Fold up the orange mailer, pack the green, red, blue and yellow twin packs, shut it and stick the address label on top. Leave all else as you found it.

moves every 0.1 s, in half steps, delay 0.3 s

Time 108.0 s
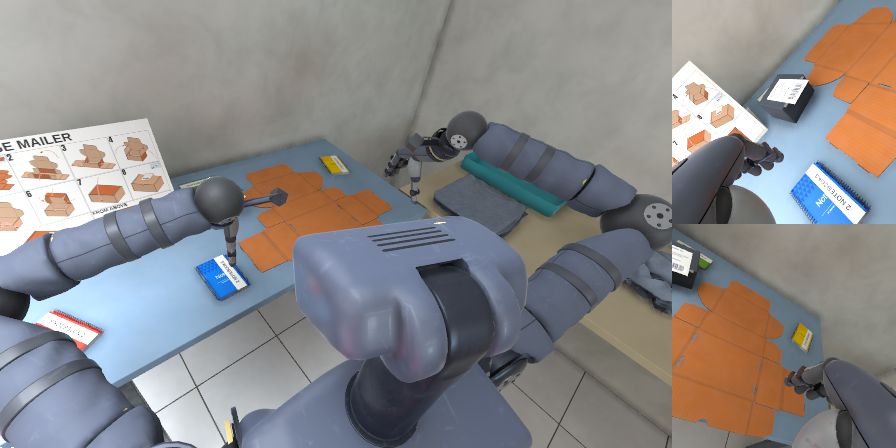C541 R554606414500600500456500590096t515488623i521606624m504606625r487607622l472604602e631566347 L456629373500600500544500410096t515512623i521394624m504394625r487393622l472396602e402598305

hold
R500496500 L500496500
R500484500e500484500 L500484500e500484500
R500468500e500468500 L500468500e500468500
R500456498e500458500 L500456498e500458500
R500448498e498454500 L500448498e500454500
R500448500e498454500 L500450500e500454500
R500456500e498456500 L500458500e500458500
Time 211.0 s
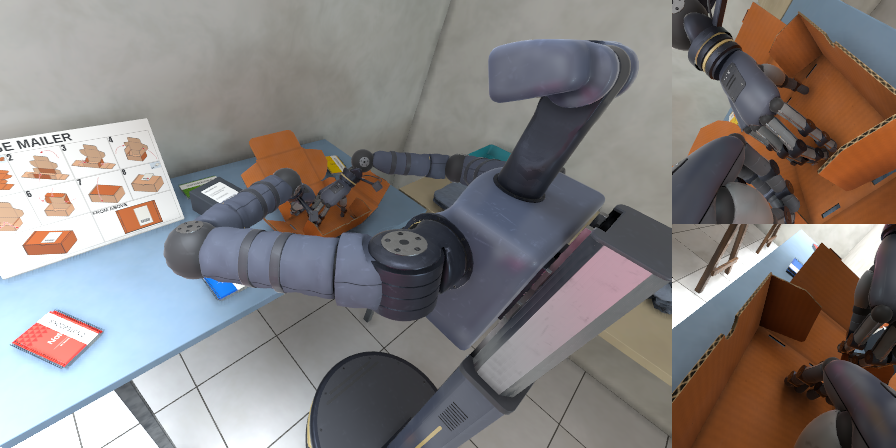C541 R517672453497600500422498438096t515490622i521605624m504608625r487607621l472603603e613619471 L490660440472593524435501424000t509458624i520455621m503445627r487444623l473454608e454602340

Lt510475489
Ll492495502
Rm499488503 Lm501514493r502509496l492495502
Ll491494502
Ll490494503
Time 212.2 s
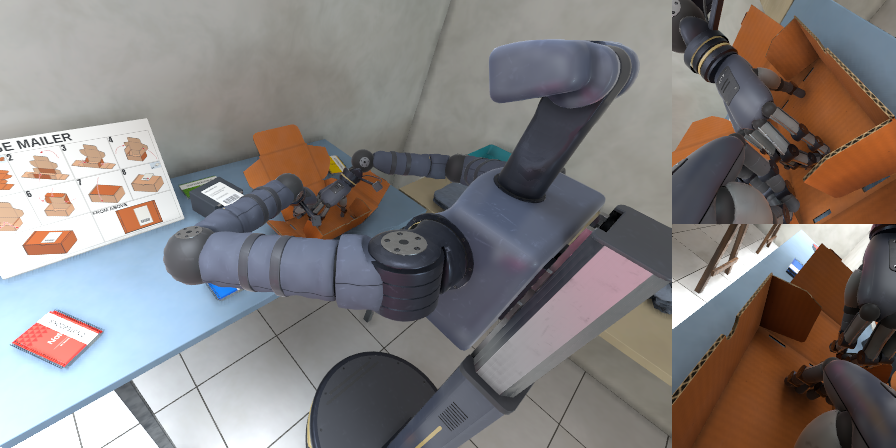C541 R517672452496600500422498438096t515490622i521605624m504607625r487607621l472603603e613619471 L491661439473593525436502423000t508456623i520455621m502444627r487442623l475453608e454604339

L498552491
L496550493
L494552492
Rm500486502 L491550494
hold
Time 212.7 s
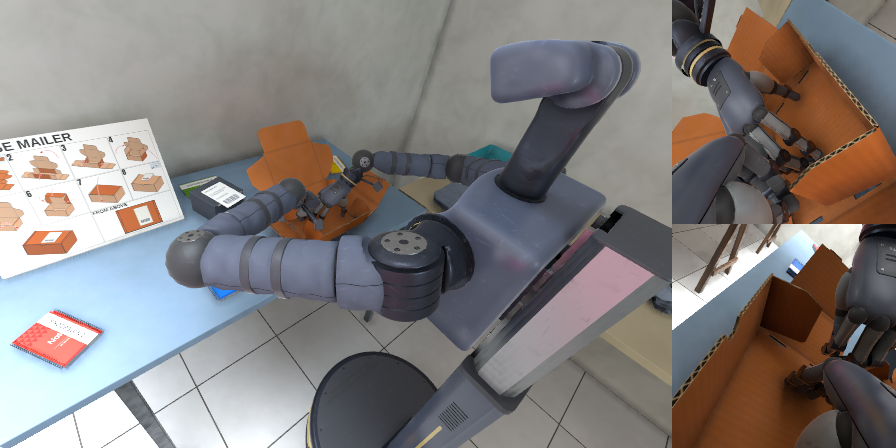C541 R517672452496600501422497438096t515490622i521605624m503607625r487607621l472603603e613619471 L493663439473593526436503423000t509453622i520454621m503441628r487440623l476454607e455606339

Lm502518492r501507497
Rm501486503
hold
Li500505498r501506498
Rm500485503
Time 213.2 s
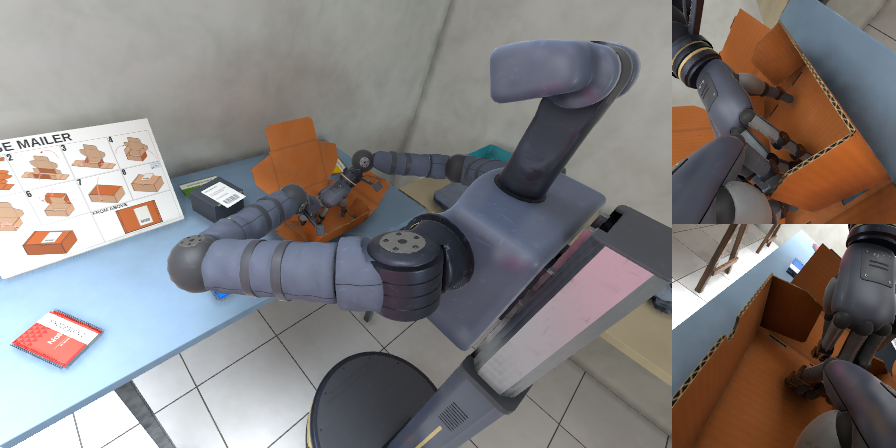C541 R517672452497600501422498438096t515490622i521605624m503607625r487607621l472603603e613619471 L495666438474593527436504423000t509448620i520454621m503438630r487438623l478456607e455608338

hold
Rm500485503
hold
hold
hold
hold
Rm501484503
hold
hold
hold
hold
hold
hold
Rm500483503
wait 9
Rm501482503
hold
hold
Rm501482502 L484526498
L484520500e500490510
L483510504
L484500508
L483494510
Rm500483503 L483488512492500500500l498497501
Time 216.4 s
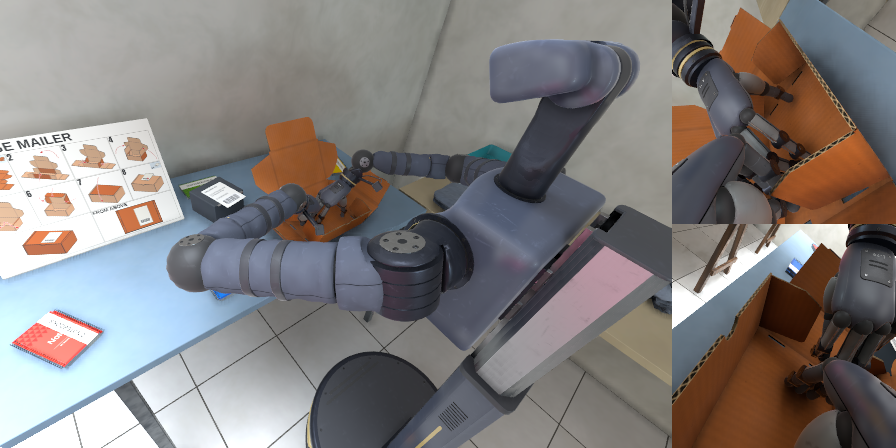C541 R516672452496600501421497438096t515489622i521605624m504607625r487607621l472603603e613619471 L494666438474593526436504423000t510447620i521455622m504438630r487437623l478456607e455607338

L480484514492500498500t507485492l501498501
Rm499483503 L480484516493500496500t506487494i500503499m500516493r500506498l502500500
L480476514491500494500t503494498i500501500m500506498r500503499l501501500
L483468510486500489500t500499500i500499500m500499500r500499500l499501499
L483466512481502483500t500500499i500497500m500497500r501498500l498499500
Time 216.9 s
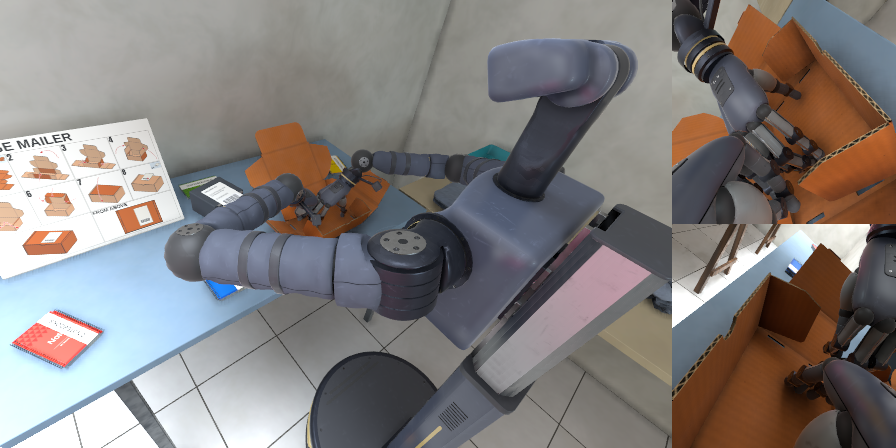C541 R516672452496600500421497438096t516488622i521605624m505606625r487607621l472603603e613619471 L491662439475594522436501423000t510449620i520455621m505438630r487437623l474452609e454603341

L480478516476504478500t502510501i500492501m500493499r500493500l497487501
Rm499483503 L476484523475504476500t504521503i500481503m500491497r500491499l498477501
L476490525475504476500t505525504i501482503m500491497r500488499
L476490525475504477500t504520503i500483502m500494498r500494499l500490500
L476492525475504477500t502511501i500491501m500498499r500500499l500493500
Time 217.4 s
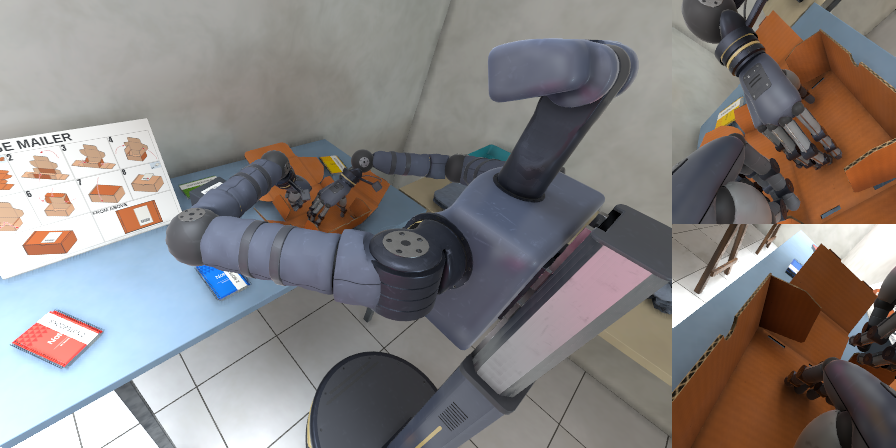C541 R516672452496600500422497438096t516489622i521605624m504606625r487607621l472603603e613619471 L487654441488599508435498424000t509450620i521453621m504436629r487434623l473449609e455598346

L478494524478504478500r500504500
Rm499484503 L481496520481502483500t501502500r500503500
L484498515484502488500i500499500
L489498512490502491500
L492502508
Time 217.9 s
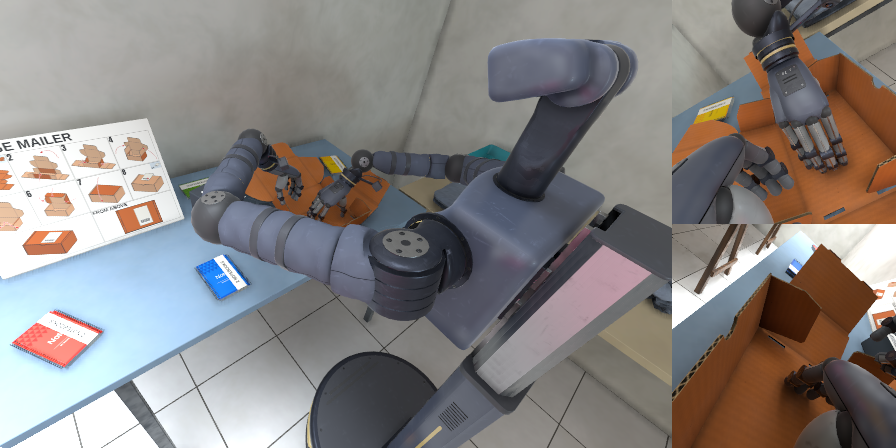C541 R516672452496600500422497438096t516489622i521605624m504606625r487607621l472603603e613619471 L482651446510599486431497428033t514477624i521430625m504428626r487427622l472427609e460599360

hold
L497504503498500500500
hold
hold
L497504505
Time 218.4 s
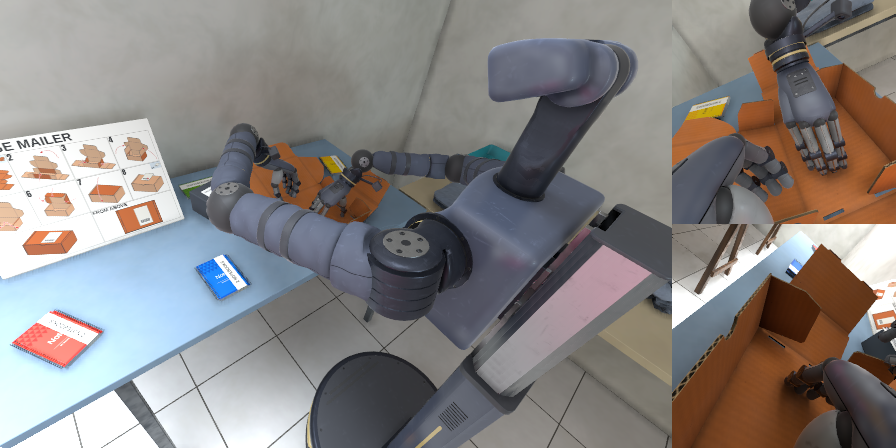C541 R516672452496600500422497438096t516489622i521605624m504606625r487607621l472603603e613619471 L481649447516596478430496429034t515477624i521429625m504428626r487428622l472426609e463599366

hold
hold
hold
hold
Rm499485503
hold
hold
hold
hold
hold
hold
hold
hold
hold
hold
hold
hold
hold
hold
Rm499486503
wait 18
Rm498486502
hold
hold
hold
Rm499487503
hold
hold
hold
hold
hold
hold
hold
hold
L492506508502500500500
L484510515506502501500e503498507
L479516520508504502500e507500514
Rm499487504 L476518521510506502500i500499500m500501499r500501500l500501500e509504514
L481526518508504500500t501496500i500502500m500502499
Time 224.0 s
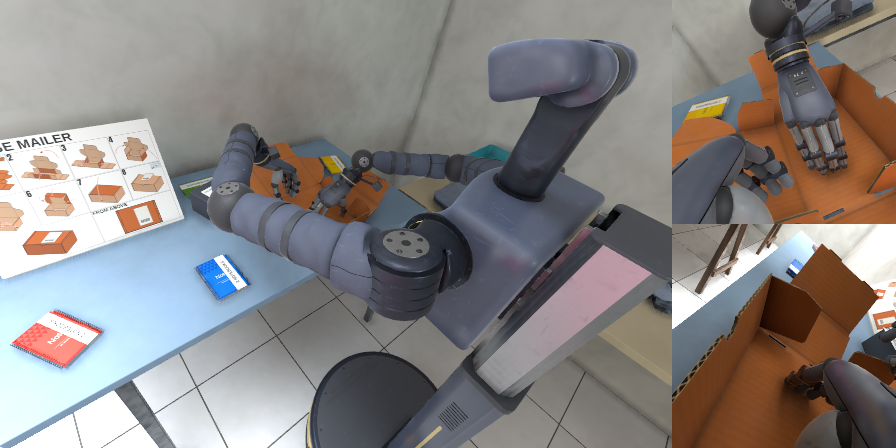C541 R516672452496600500422497438096t515489622i521605624m504606625r487607621l472603603e613619471 L480650448516596479430496429034t515477624i521429625m504428626r487428622l472426609e464599366

L487530511504502501500t500498500m500504500r500503500l501503500
L492528508t500497500i500504500m500504500r500504500l501504500
L495522505500500500500t500495499i500502500m500501500r500505500l500505500
L497516503t501483496i500508498m500503499r500503500
Rm499487502 L497512503t500499500i500501500m499500500
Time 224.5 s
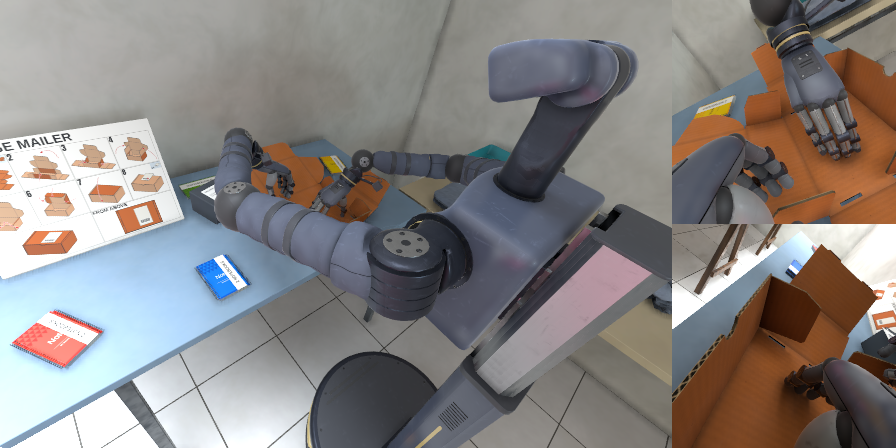C541 R516672452496600500422497438096t515489622i521605624m504607626r487607621l472603603e614619471 L476655451514598485427500431030t515475624i521430625m504430625r487429622l472427609e466601369

Lt501492498i500506499m500504499
Lt499507502i500499501m500501500
Lt500498500i500501500r500504500l500503500
Lt499504502i500500501m500501501l500504500
Lt500499501i500503501m500503501r500505500l500506500
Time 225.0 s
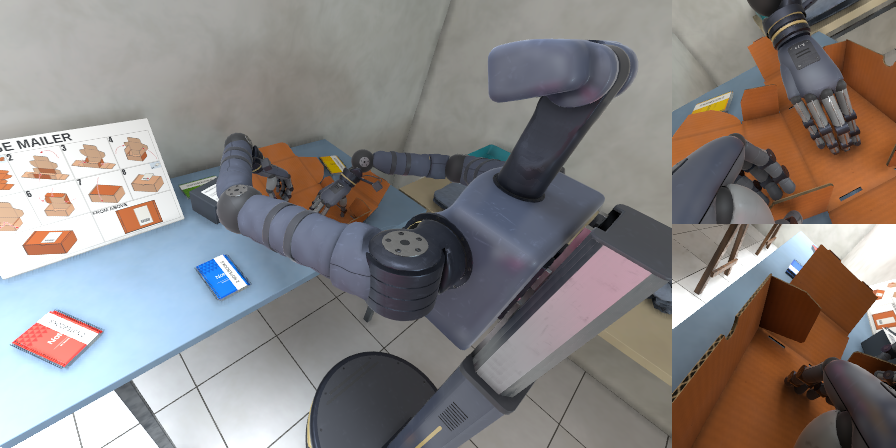C541 R516672452496600500422497438096t515489622i521605624m504606626r487607621l472603603e614619471 L475658452514598485427500431017t515467623i521436624m504433625r487434622l472432609e467602370

Lt500499501m500504500r500505500l501506500
Lt500497500i500505500m500505500r500505500l501506500
Lt500496500i500506500m500505500r500505500l500506500
Lt500496500i500506500m500505500r500505500l500506500
Lt500496500i500506500m500505500r500505500l500505500
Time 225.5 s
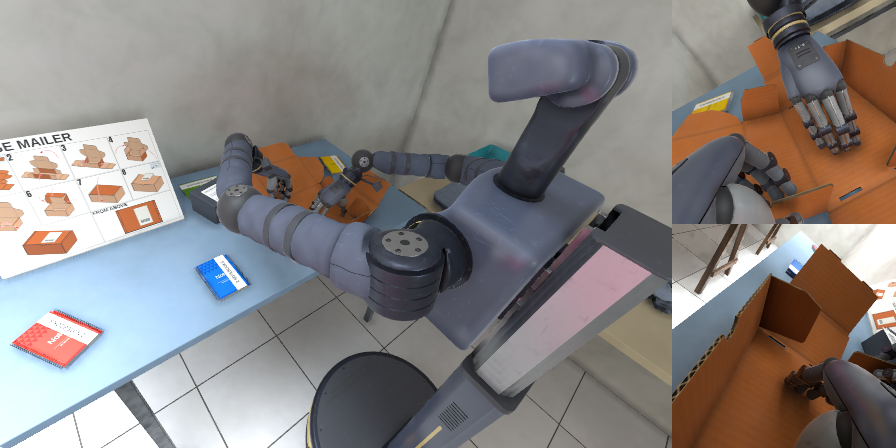C541 R516672452496600500422497438096t515489622i521605624m504606625r487607621l472603603e613619471 L475658452514598485427500431015t515467624i521438626m504437625r487440622l472439609e467602370

Lt500496500i500506499m500505500r500505500
Lt500501500m500505500r500501500
Rm499487502 Lt500497499m500501500r501502499l500502500
Lt502481493i499509497m500503498r501504498l500503500
Lt504468485i498515493m500506496r501505498
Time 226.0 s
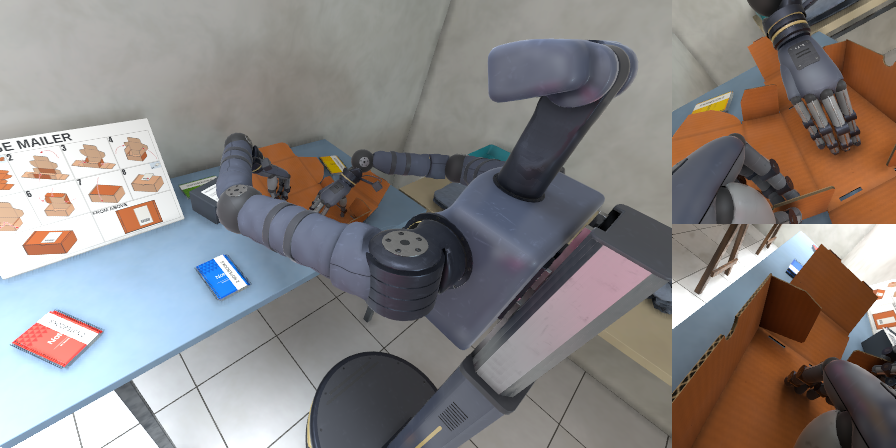C541 R516672452496600500422497438096t515489622i521605624m504606625r487607621l472603603e613619471 L475658452514598485427500431002t515463625i521447626m504445625r487446622l472447610e467602370

Lt505463480i498520490m501509495r501506497
Lm501509495
Li501521490
Lm500509495
hold
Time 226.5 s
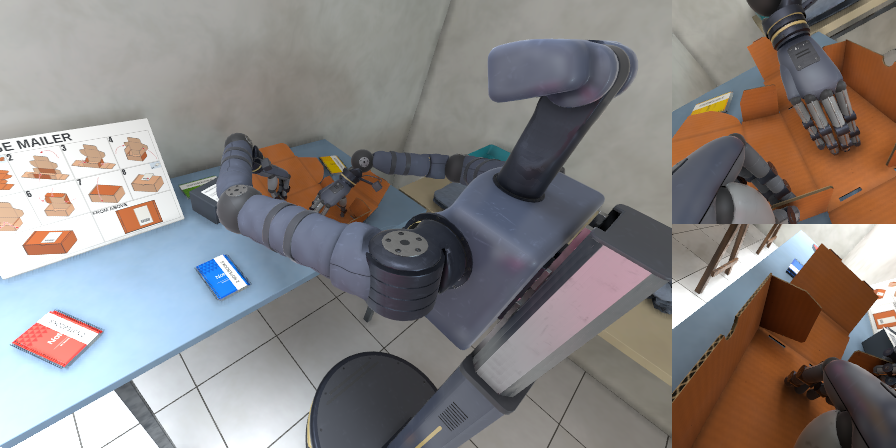C541 R516672452497600500422497438096t515489622i521605624m504607625r487607621l472603603e613619471 L476658452514598485427500432000t514460624i518448625m504447625r487447622l472450610e467602370

hold
hold
L500502500
L505500495
Rm499487503 L511498490498498501500
L515498487499496504500
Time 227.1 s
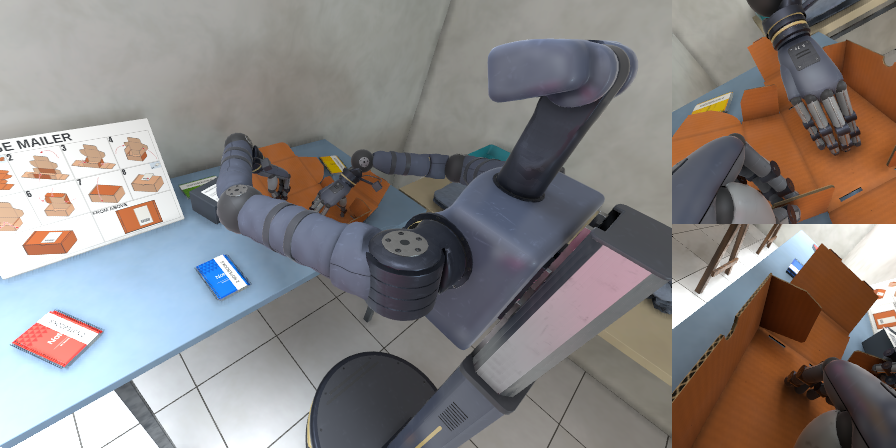C541 R516672452497600500422497438096t515489622i521605624m504607625r487607621l472603603e613619471 L476658452514598485427500432000t515460624i522449626m505447625r488447622l472450609e467602370

L518500484505496512500r500504498
L519502480512498517500
L519504480516498518500e470488444
L519506480518496519500
L519510482518496521500
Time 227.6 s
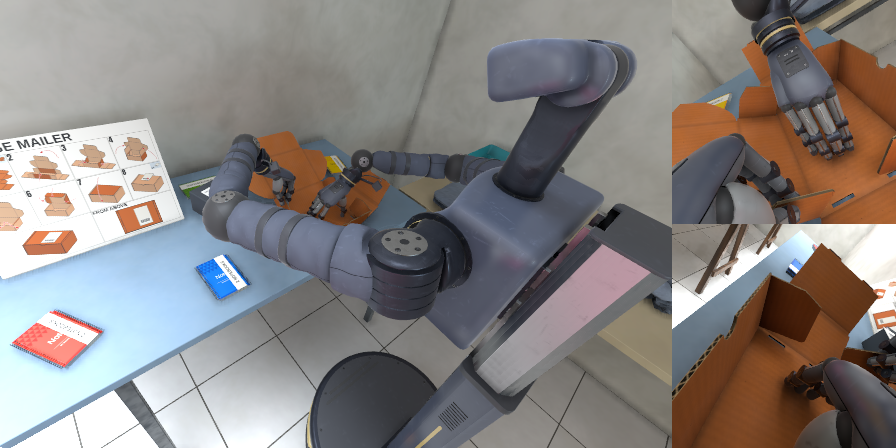C541 R516672452497600500422497438096t516489622i521605624m504607625r487607621l472603603e613619471 L479656448507599490428498430000t515460624i522449626m505447624r487447621l472450609e462602363

L519512482518498521500
Rm499486504 L519516482518498519500
L519520482518496519500
L519524482518496519500
L517526481516496518500
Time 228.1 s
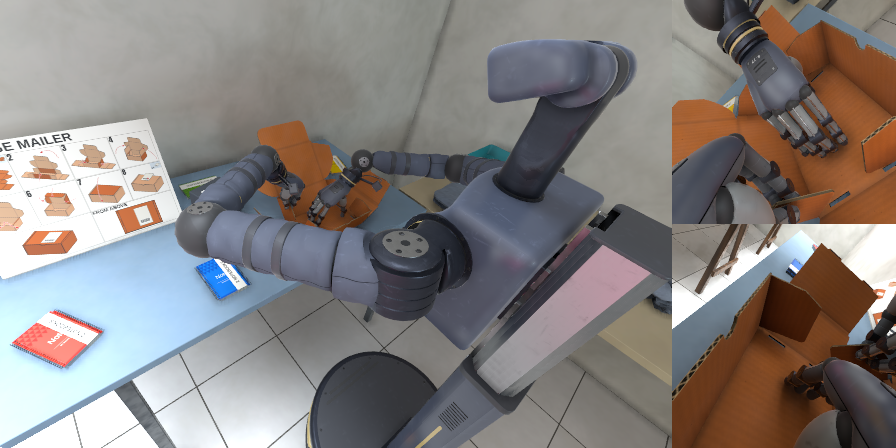C541 R516672452497600500422497438096t516489622i521605624m504607625r487607621l472603603e613619471 L483657444486599509430497428000t515460624i522449626m505447624r487447621l472450609e456599350

L515530481516498518500t506465481i497521489m500508497r501503499
L516532483518498519500
Rm499486502 L514534485518496519500
L511536486517496516500
L509536490515496516500
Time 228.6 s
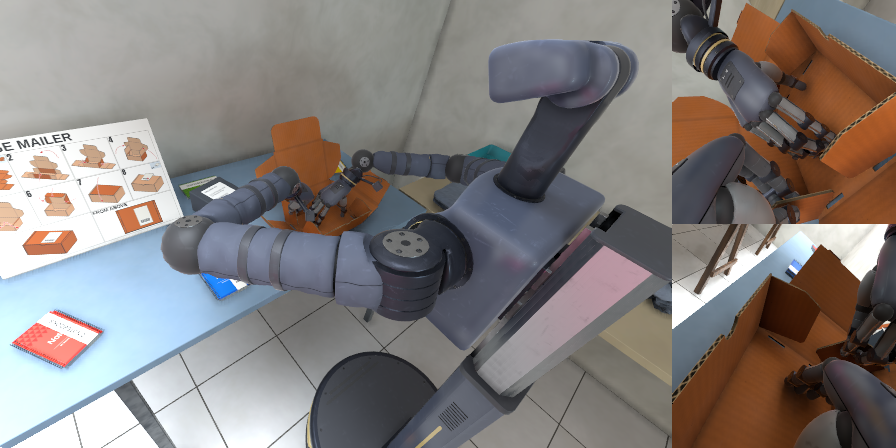C541 R516672452496600500422497438096t515489622i521605624m504607626r487607621l472603603e613619471 L488659441467590528432498426000t515460624i522449625m504448624r487447621l472450609e454599341

L506534493511496513500e508534485
L501530496508498508500e507524489
L498526500503498505500e506520493
L496522501500498500500
hold
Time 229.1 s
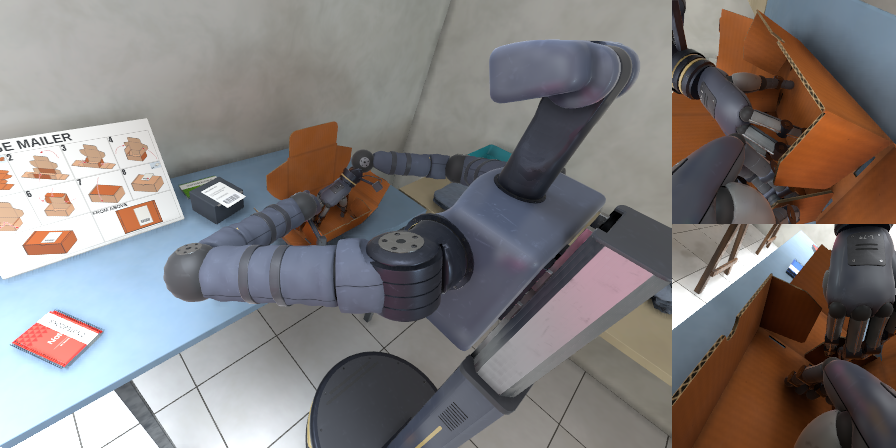C541 R516672452496600500422497438096t515489622i521605624m504607625r487607621l472603603e613619471 L491662438452577542434500425000t515460624i522449625m504448624r488447621l472450609e455609335

hold
hold
Lt507465480i497522488m501507497r500502500
Rm500486502
hold
Lt506465481r500504499
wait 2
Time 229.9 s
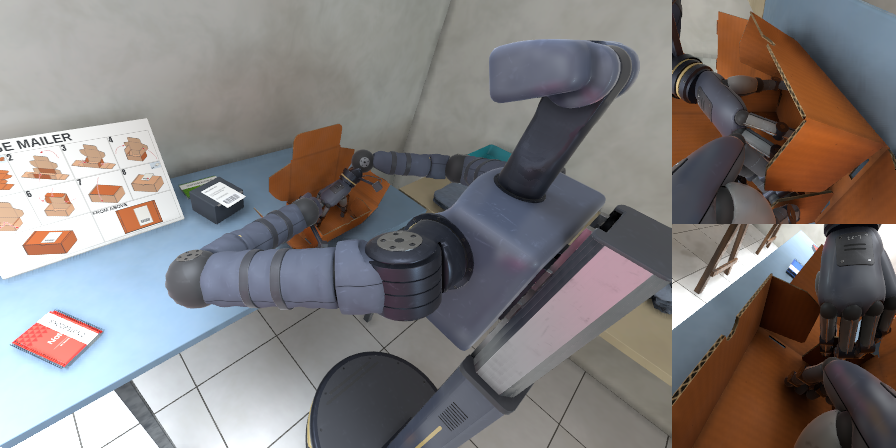C541 R516672452496600500422497438096t515489622i521605624m504607625r487607621l472603603e613619471 L492663438451575544434501425000t515460623i521448626m505447624r487446621l472450609e456611334

hold
Le503510497
Le511532490
Le519552482
Rm500486503 Le525560481
Le528560484
Le532560485
Le536560486
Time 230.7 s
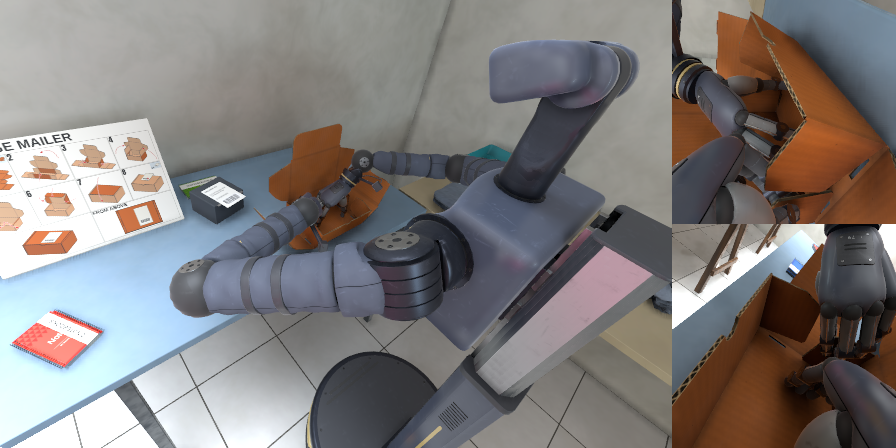C541 R516672452496600500422497438096t515489622i521605624m504607625r487607621l472603603e613619471 L492663438451576544434501425000t515460623i521448626m505447624r487447622l472450609e458617332

L491518504496498499500e542562487
Le545562490
Li497524487r501505498e549562491
Le555560495
Le550552498
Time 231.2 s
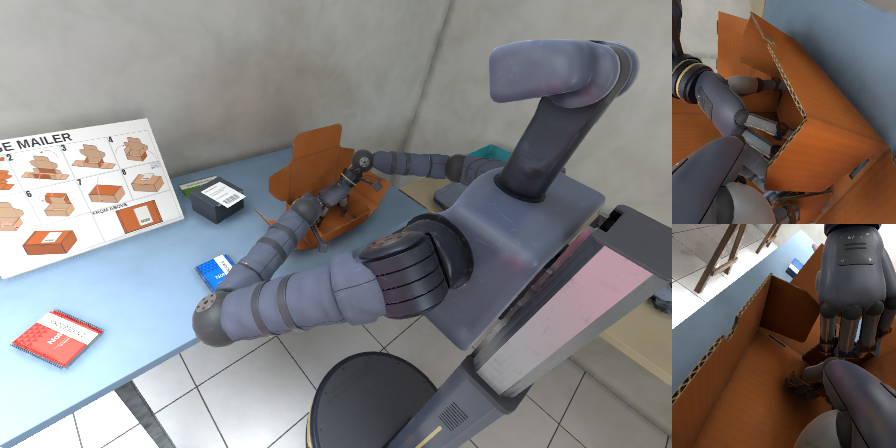C541 R516672452496600500421497438096t515489622i521605624m504607625r487607621l472603603e613619471 L492663438451575544434501425000t515460623i521448626m505447624r487447622l472450609e467633328

hold
Rm501485503
hold
hold
Rm500485503
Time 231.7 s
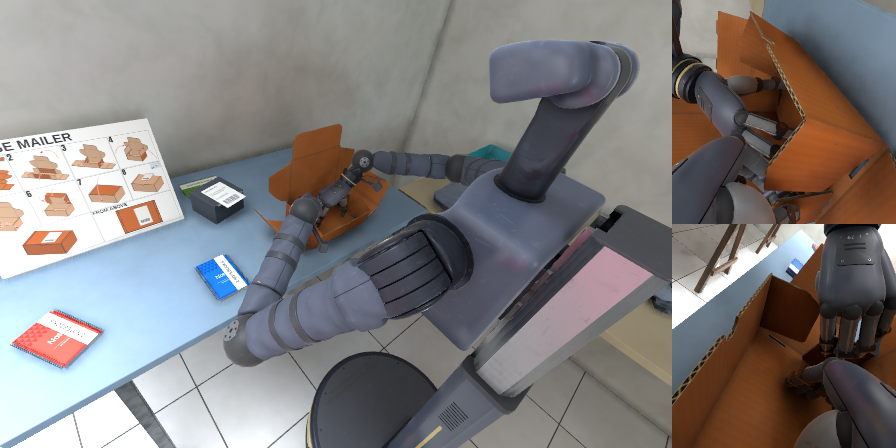C541 R516672452496600500421497438096t515489622i521605624m504607625r487607621l472603603e613619471 L492663437451575544434501425000t515460623i521449625m505447624r487447622l472450609e478645327

Re499528485
Re502546476
Re501552471
Re499554469
Re498554467
Re496548466
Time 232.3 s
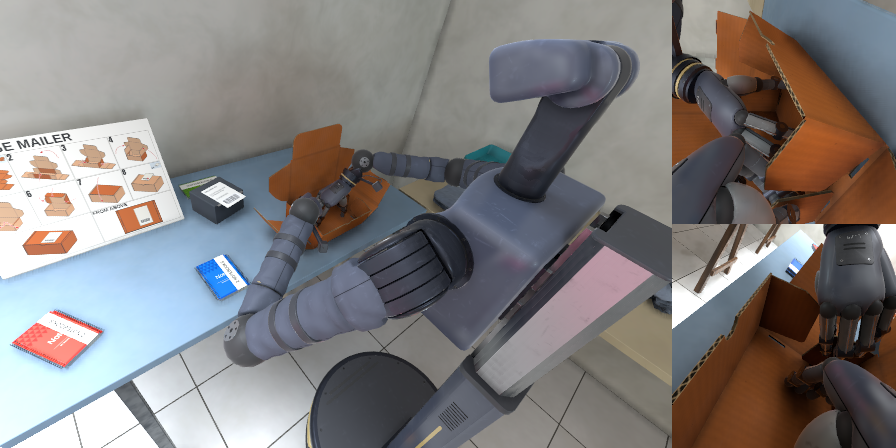C541 R516672452496600500421497438096t515489622i521605624m504607625r487607621l472603603e614623469 L491663437451575544434501425000t515460623i521449625m505447624r487447622l472450609e478645327

hold
Rm500484503 Lt507466481m499506498
hold
hold
hold
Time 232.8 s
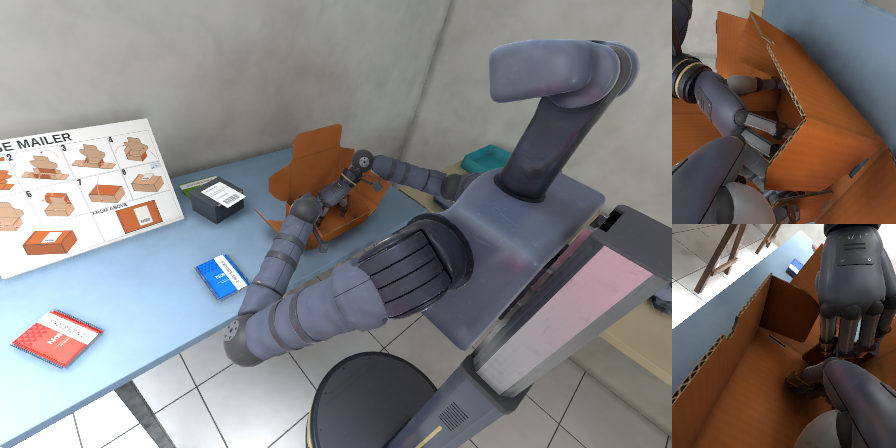C541 R516672452496600500421497438096t515489622i521605624m504607625r487607621l472603603e613633462 L491663437451575544434501425000t515460623i521449625m505447624r487447622l472450609e478645327

R507514504t501517504i500488501m500487501r500491500l500493504
R509484504t500520503i500485501m500486500r500487500l500490505
R512442501i500487500m501488500r500488500l500490505
R518406492i500491500m500490500r500488500l500492503
R540404479500500500500t500499500m500495500r500495500l500496501
R562424472497496503500t500499499m500495499r500495500l500496501
